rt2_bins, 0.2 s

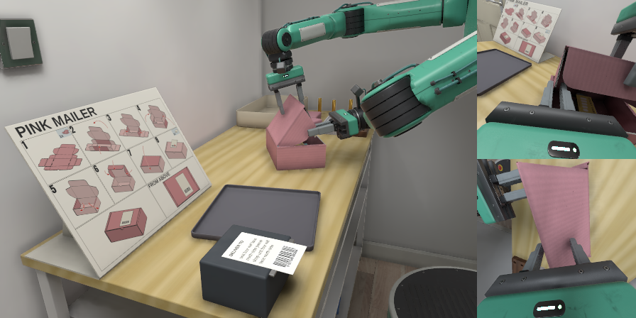R 640 -53 159, -23 -7 -97, 94 26 -24, 55. L 575 53 113, 94 29 -21, 30 -95 4, 14. Base. Camera 545 1101 407, 22 -91 -34, -97 -22 -4

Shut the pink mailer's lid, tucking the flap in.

0 128 128 128 128 128 128 130 114 125 131 128 128 128 222 128 128 128
